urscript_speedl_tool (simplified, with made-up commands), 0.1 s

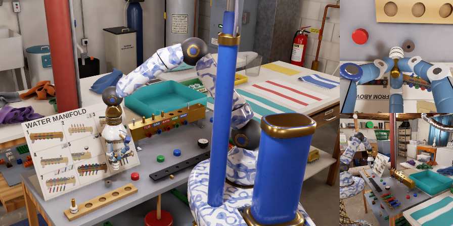R -196 729 1181, -1 100 0, -99 -1 -16, 6, tips 0 -12 146, 9 5 146, -10 6 146. Base. Camera 856, 1 41 91, 100 -2 0

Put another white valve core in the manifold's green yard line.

speedl(in_tool([-0.204, -0.183, -0.081, 0.00, 0.00, 0.00]), a=5)
rq_move(255)
set_thumb([0.000, 0.000, 0.000])
set_index([0.000, 0.000, 0.000])
set_middle([0.000, 0.000, 0.000])
set_base([0.000, 0.000, 0.00])
